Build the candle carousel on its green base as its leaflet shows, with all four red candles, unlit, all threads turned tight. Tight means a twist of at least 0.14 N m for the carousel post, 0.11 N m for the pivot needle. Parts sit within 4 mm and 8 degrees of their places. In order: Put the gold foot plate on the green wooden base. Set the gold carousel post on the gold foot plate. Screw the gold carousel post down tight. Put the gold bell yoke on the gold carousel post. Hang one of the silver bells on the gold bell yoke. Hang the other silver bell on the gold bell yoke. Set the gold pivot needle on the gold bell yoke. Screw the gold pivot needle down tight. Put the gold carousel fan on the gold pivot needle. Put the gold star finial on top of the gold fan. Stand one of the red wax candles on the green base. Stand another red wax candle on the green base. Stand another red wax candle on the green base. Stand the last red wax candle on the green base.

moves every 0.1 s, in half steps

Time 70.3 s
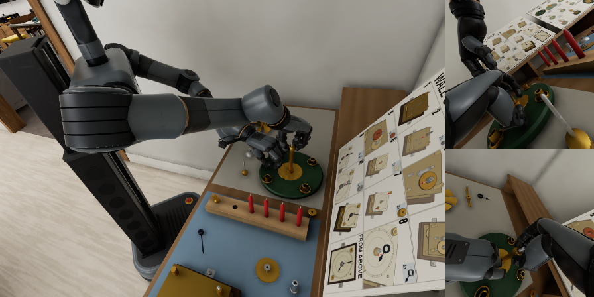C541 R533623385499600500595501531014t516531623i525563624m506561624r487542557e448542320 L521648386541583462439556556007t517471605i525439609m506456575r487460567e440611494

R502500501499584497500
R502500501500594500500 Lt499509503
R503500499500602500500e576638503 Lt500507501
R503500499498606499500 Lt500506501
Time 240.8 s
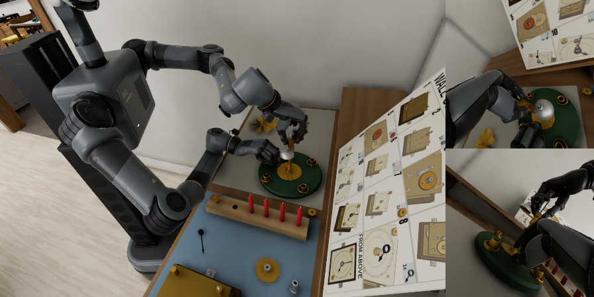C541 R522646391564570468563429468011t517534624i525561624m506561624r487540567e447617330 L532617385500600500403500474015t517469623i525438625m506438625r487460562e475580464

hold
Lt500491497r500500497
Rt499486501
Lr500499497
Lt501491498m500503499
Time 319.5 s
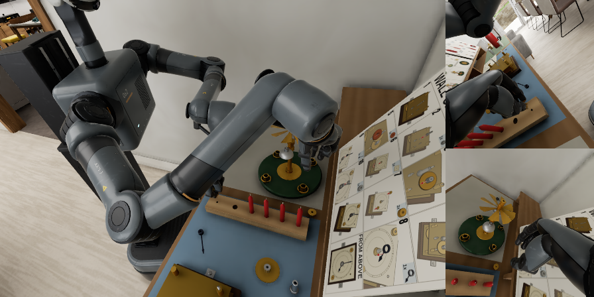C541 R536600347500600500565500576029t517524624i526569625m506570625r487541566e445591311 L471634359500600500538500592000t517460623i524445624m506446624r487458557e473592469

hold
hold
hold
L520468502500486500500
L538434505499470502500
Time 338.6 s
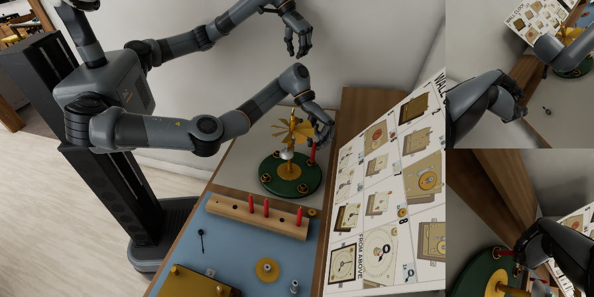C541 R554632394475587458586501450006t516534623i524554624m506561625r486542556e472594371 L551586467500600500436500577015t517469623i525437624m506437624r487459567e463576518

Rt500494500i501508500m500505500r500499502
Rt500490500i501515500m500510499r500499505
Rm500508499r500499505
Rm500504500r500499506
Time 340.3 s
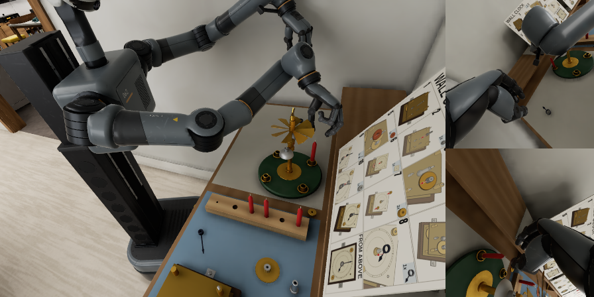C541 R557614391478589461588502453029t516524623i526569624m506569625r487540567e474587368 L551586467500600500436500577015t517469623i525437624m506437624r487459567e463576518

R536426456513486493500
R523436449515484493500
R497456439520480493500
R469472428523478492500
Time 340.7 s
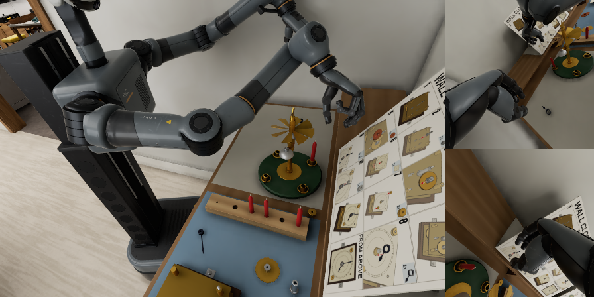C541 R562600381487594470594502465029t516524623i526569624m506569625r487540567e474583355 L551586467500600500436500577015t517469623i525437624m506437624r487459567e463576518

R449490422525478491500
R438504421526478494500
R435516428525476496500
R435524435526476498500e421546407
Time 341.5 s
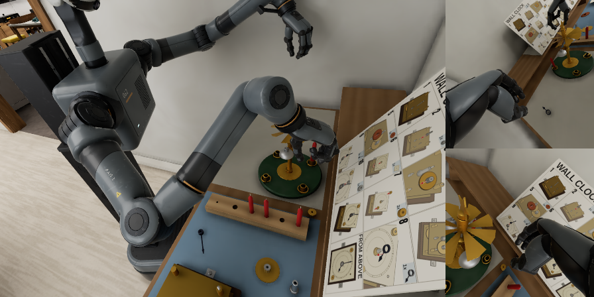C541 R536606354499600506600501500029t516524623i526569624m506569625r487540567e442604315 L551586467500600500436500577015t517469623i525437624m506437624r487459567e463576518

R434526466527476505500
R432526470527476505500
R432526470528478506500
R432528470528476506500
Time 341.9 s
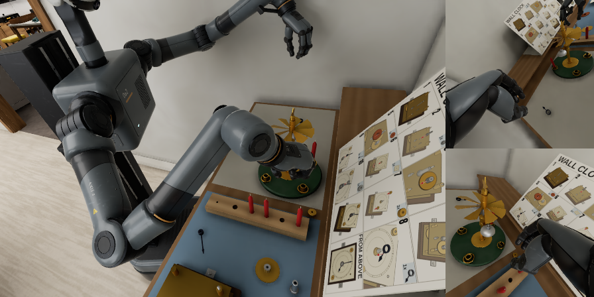C541 R521611348494597525598501519029t516524623i526569624m506569625r487540567e426612310 L551586467500600500436500577015t517469623i525437624m506437624r487459567e463576518

R436528472527476505500
R443530476526478507500
R461538483518486505500
R481542492507494504500
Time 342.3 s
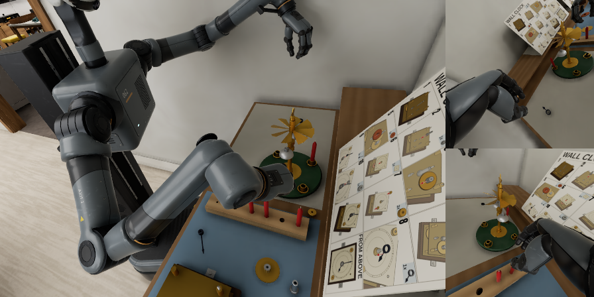C541 R509618343487591539594499533029t516524623i526569624m506569625r487540567e415618310 L551586467500600500436500577015t517469623i525437624m506437624r487459567e463576518

R494528499
hold
hold
hold
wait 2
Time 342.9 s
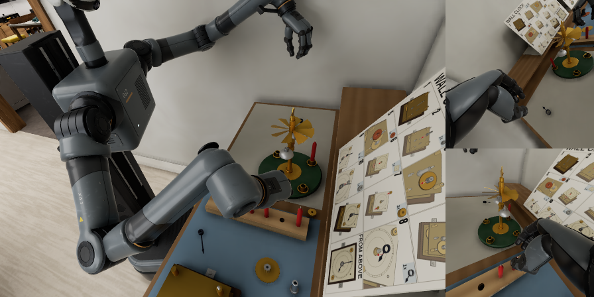C541 R508621343485591540594500534029t516524623i526569624m506569625r487540567e414620311 L551586467500600500436500577015t517469623i525437624m506437624r487459567e463576518

hold
R499516497
R499532497
R499538497
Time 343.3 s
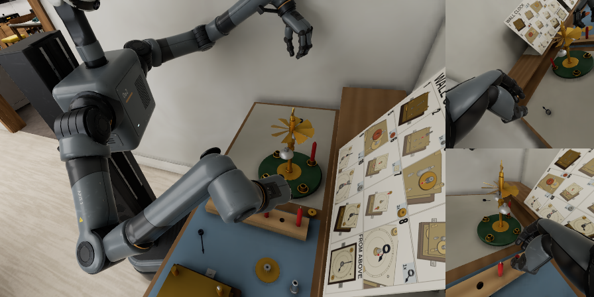C541 R508626342485591540594500534029t516524623i526569624m506569625r487540567e412621311 L551586467500600500436500577015t517469623i525437624m506437624r487459567e463576518

R500536500
R499534502
R500532500
R500520500
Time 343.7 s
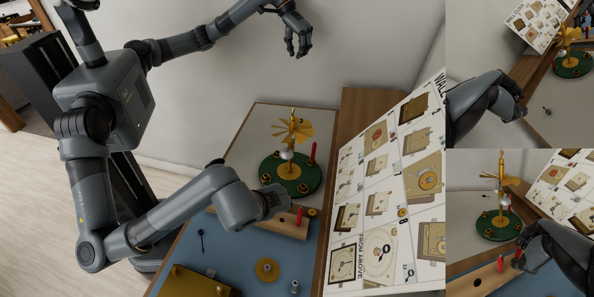C541 R508633342485591540594500534029t516524623i526569624m506569625r487540567e410623313 L551586467500600500436500577015t517469623i525437624m506437624r487459567e463576518

hold
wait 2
R500500500t500505500i500496500m500495500
R500502500
Rt500505500i500496500m500495500
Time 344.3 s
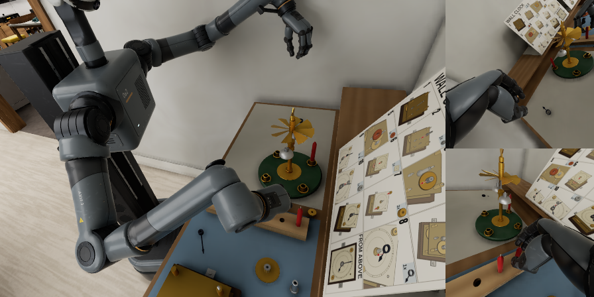C541 R508633342485591540594500534022t516527623i525566624m506566625r487540567e410623313 L551586467500600500436500577015t517469623i525437624m506437624r487459567e463576518

R498502499t500504500i500496500m500495500
R498502499t500504500i500496500m500495500
R500502500t500504500i500496500m500494500
Rt500504500i500496500m500494500
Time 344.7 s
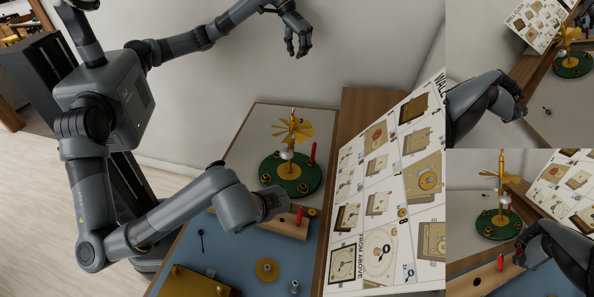C541 R508634342485591540594500534012t516532623i525562624m506560625r487540567e410623313 L551586467500600500436500577015t517469623i525437624m506437624r487459567e463576518

Rt500504500i500496500m500494500
Rt500504500i500495500m500494500
Rt500499500i500495500m500500499
Ri500495500
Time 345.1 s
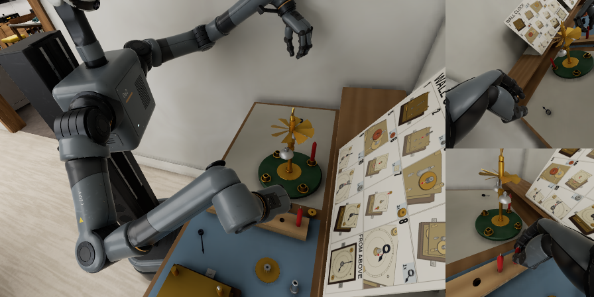C541 R508634342485591540594500534007t516533624i524557625m506556626r487540567e410623313 L551586467500600500436500577015t517469623i525437624m506437624r487459567e463576518

Rt501507498i500499499m500495498
Rt502513496i500498498m500493498r500500497
Rt501511498i500499499m500495499
Rt501511497i500497499m500493497r500500497
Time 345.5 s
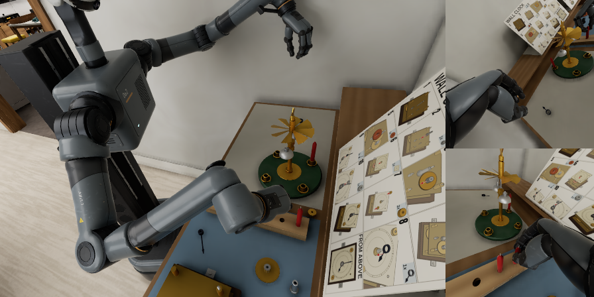C541 R508634342485591540594500534005t517535623i524557624m506556625r487540565e410623313 L551586467500600500436500577015t517469623i525437624m506437624r487459567e463576518

Ri500496498r500500497
R499494502i500495498m500492496r500500497
R499486502r500500497
R500472500t501510497m500491496r500500497
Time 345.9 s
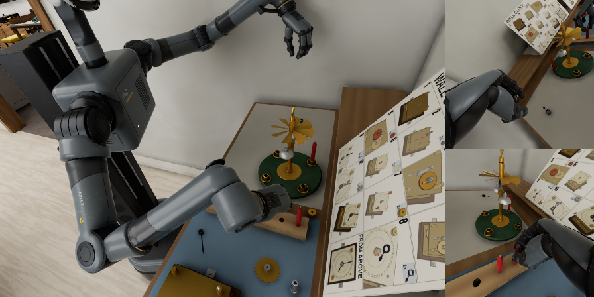C541 R508633342485591540594500534005t517535624i524557624m506556626r487540561e410623313 L551586467500600500436500577015t517469623i525437624m506437624r487459567e463576518

R498460499t501511497
R498456499r500501497
R500458500
R500474500t501508497i500494498m500498499
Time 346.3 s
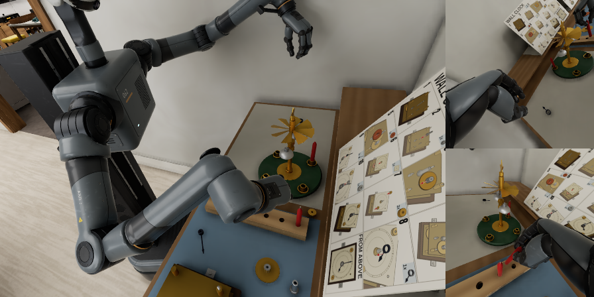C541 R508624342485591540594500534001t516537623i525558624m506550623r487541558e412620311 L551586467500600500436500577015t517469623i525437624m506437624r487459567e463576518

Rr500501499
hold
hold
Re498494495
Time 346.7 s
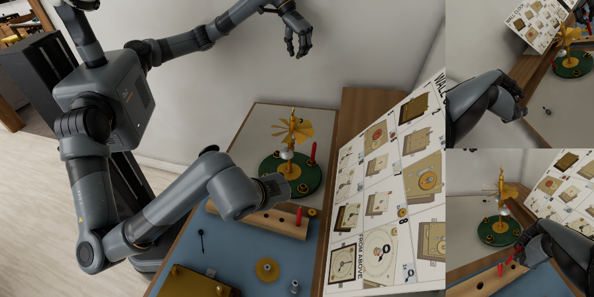C541 R508623342485591540594500534001t516536623i525558624m506550623r486542557e413620311 L551586467500600500436500577015t517469623i525437624m506437624r487459567e463576518

Re489474478
R500500500e481454464
Rt501508498m500501500r500501500e480446462
Re482444465
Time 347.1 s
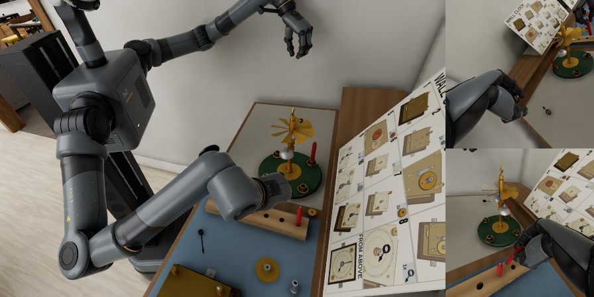C541 R508623342485591540594501534001t516536623i525558624m506550623r486543557e410611304 L551586467500600500436500577015t517469623i525437624m506437624r487459567e463576518

Re486450472
hold
hold
hold
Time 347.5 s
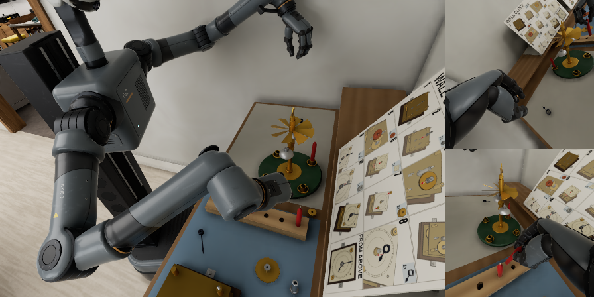C541 R508623342485591540594500534001t517537623i525558625m506551623r486543557e408605301 L551586467500600500436500577015t517469623i525437624m506437624r487459567e463576518

R533488527492504493500
R569478554485510490500
R584480564482514488500
R585490565480514487500t501510497i499492498m500498500
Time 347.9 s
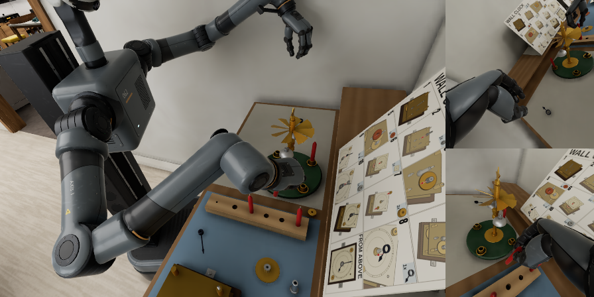C541 R520620351493594532596498528002t516537623i525558625m506551623r486543557e419602302 L551586467500600500436500577015t517469623i525437624m506437624r487459567e463576518

R584494567480514487500t502511496i499491497
R579498564482512488500m500498499
R557512545487508491500t502512496i499490497m500498499
R533524527492506493500
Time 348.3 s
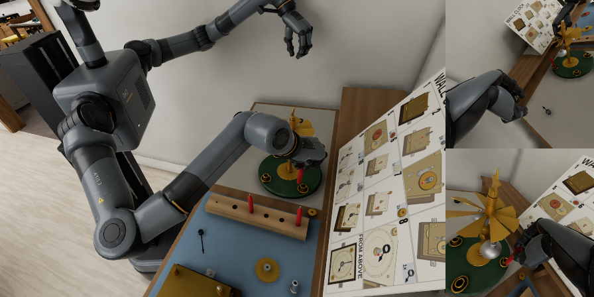C541 R537620363501598520598495521001t517537623i524558625m506550623r486543557e435603309 L551586467500600500436500577015t517469623i525437624m506437624r487459567e463576518

R512520511
Rt501510497i499491497m500499500
Rt501508498i499492497m500500501
hold
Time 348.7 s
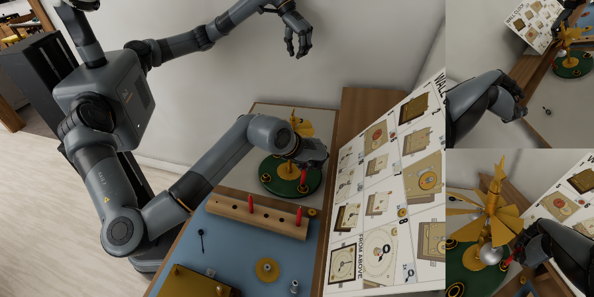C541 R538623364503598518598493520001t516536623i524558625m506550624r486543557e436604310 L551586467500600500436500577015t517469623i525437624m506437624r487459567e463576518

hold
Rm500500499
hold
hold
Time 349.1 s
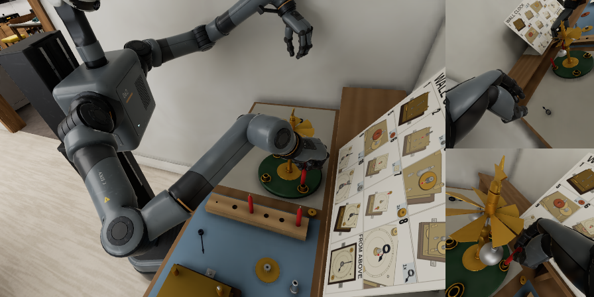C541 R538623364503598518598493520001t516536624i524558625m506550624r486543557e436604310 L551586467500600500436500577015t517469623i525437624m506437624r487459567e463576518

R502506501497500496500
R504512502495500497500
R502514501496500498500
R501512498
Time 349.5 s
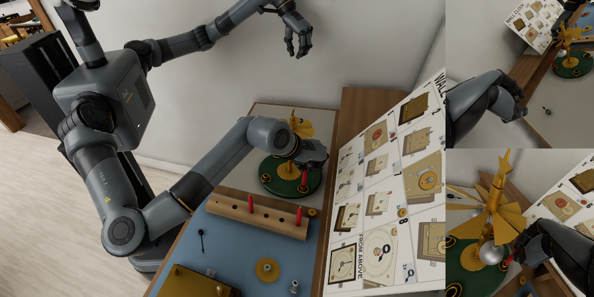C541 R539625364505599516598492520002t516536624i524558625m506551623r486543557e436605310 L551586467500600500436500577015t517469623i525437624m506437624r487459567e463576518

R500512500498500499500
R500510500
hold
R500508500t502511497i499492497
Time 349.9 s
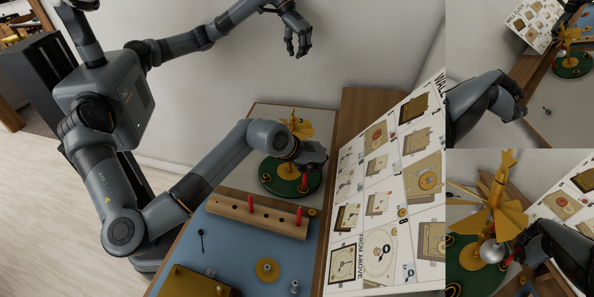C541 R539626364506599515598491520001t516536624i524558625m506550623r486543557e436605311 L551586467500600500436500577015t517469623i525437624m506437624r487459567e463576518

Rt502512496i499491497m500499500
Rt502513496
hold
R500500500t502512496i499490496
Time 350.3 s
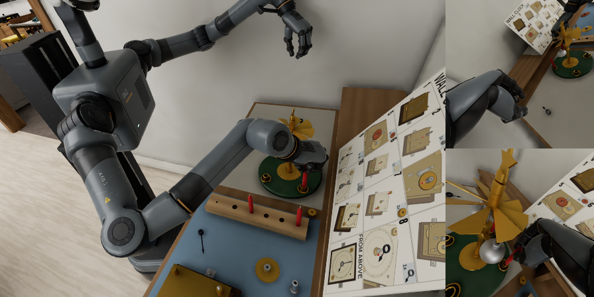C541 R539626364506599515598491520001t516537623i524558625m506550623r486543557e436605311 L551586467500600500436500577015t517469623i525437624m506437624r487459567e463576518

R500494500
R500486500t502510497i499491497
R500482500t502508497i499492497m500500501
R498488499
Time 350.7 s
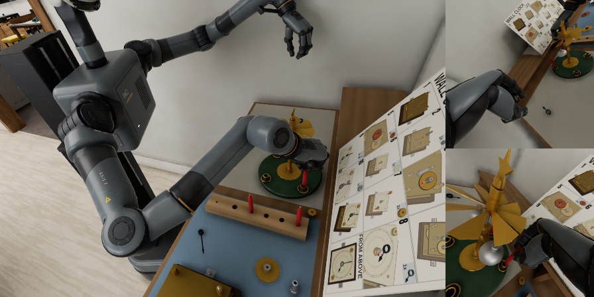C541 R539624364505599515598492520001t517537623i525558625m506551624r486543557e436604310 L551586467500600500436500577015t517469623i525437624m506437624r487459567e463576518

Rt501508498i499491497
hold
hold
hold
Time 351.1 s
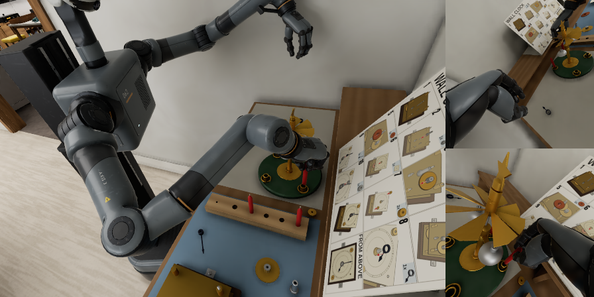C541 R539624364505599515598492520001t516536624i524558625m506550624r486543557e436604310 L551586467500600500436500577015t517469623i525437624m506437624r487459567e463576518

hold
hold
R499504502499500502500
R501510503498500504500
R501512503
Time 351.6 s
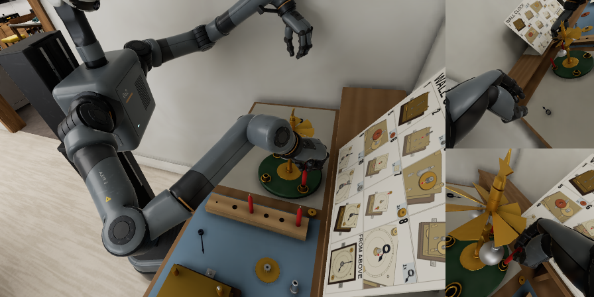C541 R539625364504599515598493520001t516536624i524558625m506550624r486543557e437604311 L551586467500600500436500577015t517469623i525437624m506437624r487459567e463576518

R499512502
R497510501
R500508500
hold
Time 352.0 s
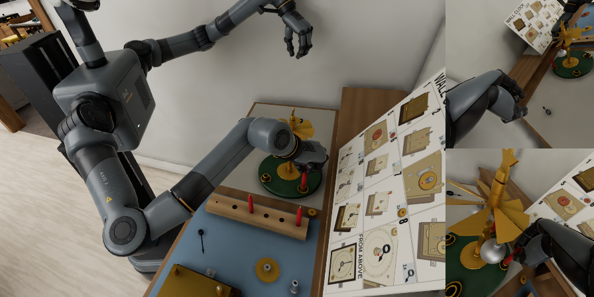C541 R539627364504599515598493520001t516536624i524558625m506550624r486543557e436605311 L551586467500600500436500577015t517469623i525437624m506437624r487459567e463576518

R500502500
hold
hold
R500506500
R500514500
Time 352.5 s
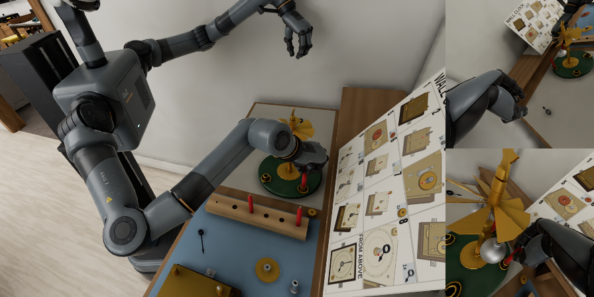C541 R539627364504599515598493520001t516536624i524558625m506550624r486543557e436605311 L551586467500600500436500577015t517469623i525437624m506437624r487459567e463576518

R499516502
R498514499
R498510499
hold
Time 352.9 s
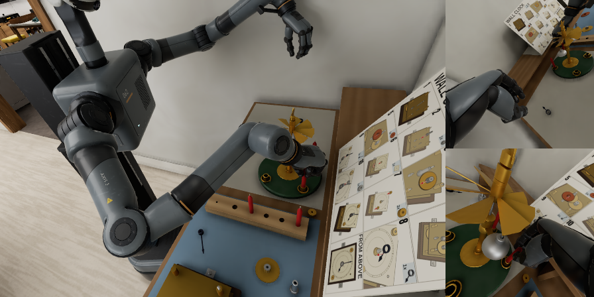C541 R539630364504599514598493520001t516536624i524558625m506550624r486543557e436606311 L551586467500600500436500577015t517469623i525437624m506437624r487459567e463576518

hold
hold
Rt501504499i500496499
R500500500t500499500i500499500
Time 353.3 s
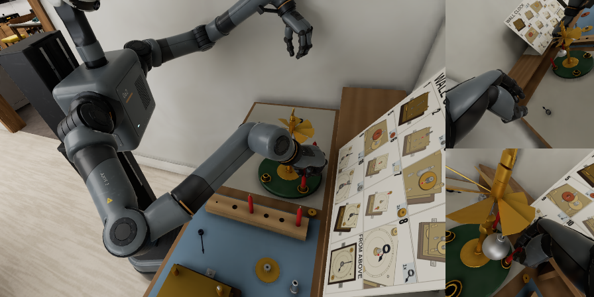C541 R539630365504599515598493520002t516536624i524558625m506550624r486543557e436606311 L551586467500600500436500577015t517469623i525437624m506437624r487459567e463576518

Ri500501500m500501500
Rt500498500i500501500m500502500
Rt500498500i500502500m500503500
Rt500497500i500503500m500504501
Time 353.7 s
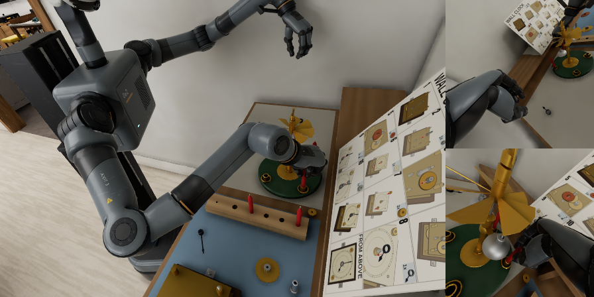C541 R539631365504599514598494520006t516534624i525560625m506551624r486543557e436606311 L551586467500600500436500577015t517469623i525437624m506437624r487459567e463576518

Rt500493500i501509500m500516501r500498504
Rt500490500i501511500m500515500r500497506
Rt501493500i501507500m500513500r500498507
Rr500499505
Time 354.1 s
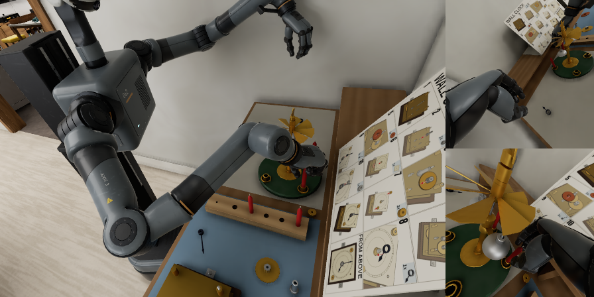C541 R539631365504599515598494520027t516525624i526570625m506567625r487540562e436606311 L551586467500600500436500577015t517469623i525437624m506437624r487459567e463576518

Ri500499500r500500504
hold
hold
hold
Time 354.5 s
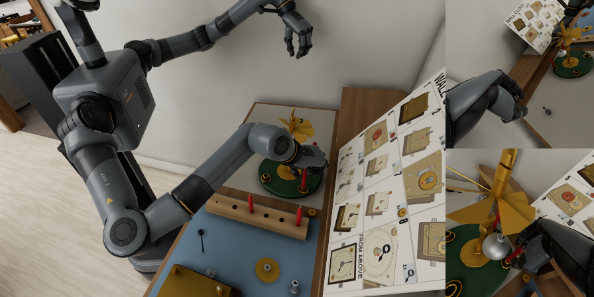C541 R539631365504599515598493520029t517524624i526569625m506570625r487540566e436606311 L551586467500600500436500577015t517469623i525437624m506437624r487459567e463576518

hold
R500498500
R500496500
R500492500
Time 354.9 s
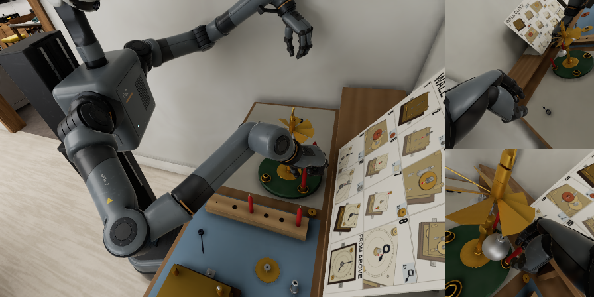C541 R539630365504599515598493520029t517524624i526569625m506570625r487540566e436606311 L551586467500600500436500577015t517469623i525437624m506437624r487459567e463576518

R500480500
R500462500
R497452496497498501500
R495450493494496499500
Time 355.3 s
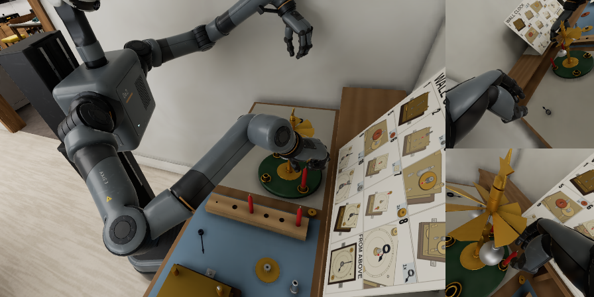C541 R539623364503599514598494521029t517524624i526569625m506570625r487540566e437603311 L551586467500600500436500577015t517469623i525437624m506437624r487459567e463576518

R493460483488492498500
R489474471479486497500
R485488465472482494500
R483494464470480493500
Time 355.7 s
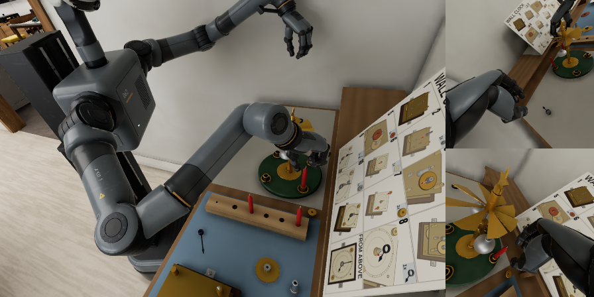C541 R537617358506600499595494531029t517524624i526569625m506570625r487540566e436598308 L551586467500600500436500577015t517469623i525437624m506437624r487459567e463576518

R482496463470482493500
R482498463471482491500
R482500463471480491500
R481502460472480489500
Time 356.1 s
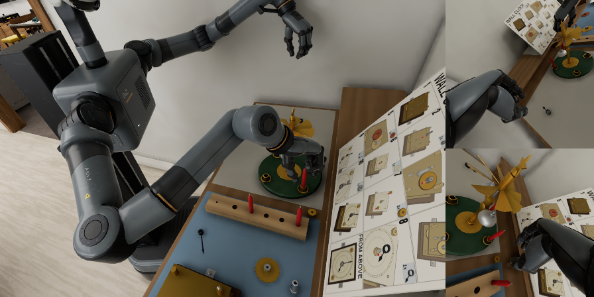C541 R533616349515596478589497545029t517524624i526569625m506570625r487540566e431594303 L551586467500600500436500577015t517469623i525437624m506437624r487459567e463576518

R482502458473482487500
R481500460474482486500
R481500460474480486500
R482504463474480486500
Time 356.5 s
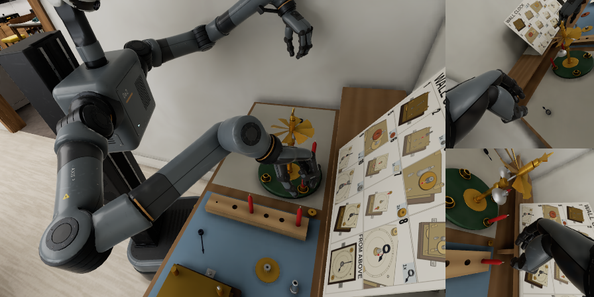C541 R529616340529588462581498558029t517524624i526569625m506570625r487540566e420589298 L551586467500600500436500577015t517469623i525437624m506437624r487459567e463576518

R484514471479486488500e458478486
R491528484489492494500e476492494
R497530494
hold
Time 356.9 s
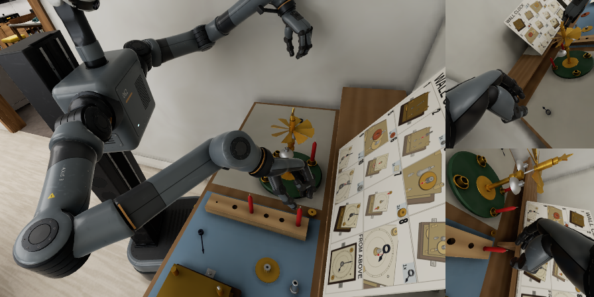C541 R527621335537582456576500564029t517524624i526569625m506570625r487540566e414587296 L551586467500600500436500577015t517469623i525437624m506437624r487459567e463576518

hold
hold
hold
R500500500
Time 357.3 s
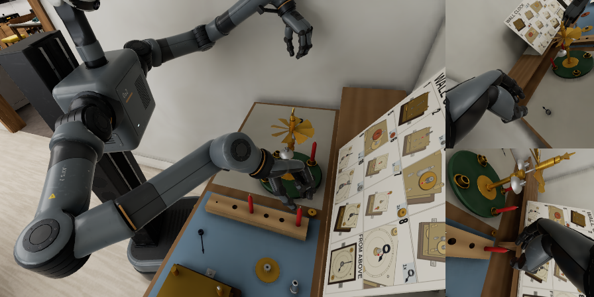C541 R527621335537582456577500564029t517524624i526569625m506570625r487540566e414587296 L551586467500600500436500577015t517469623i525437624m506437624r487459567e463576518

hold
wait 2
R499516502
R499534502
R500540500
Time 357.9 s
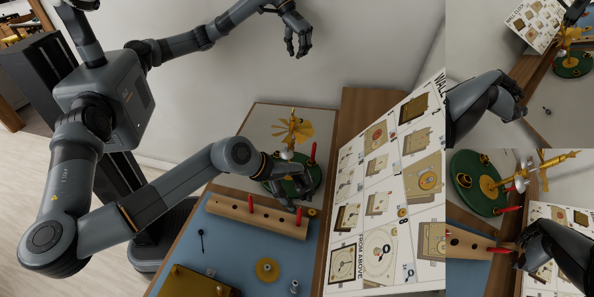C541 R527625335537582456577500564029t517524624i526569625m506570625r487540566e414589297 L551586467500600500436500577015t517469623i525437624m506437624r487459567e463576518

R500540500
R500538500
R500534500
R499520502
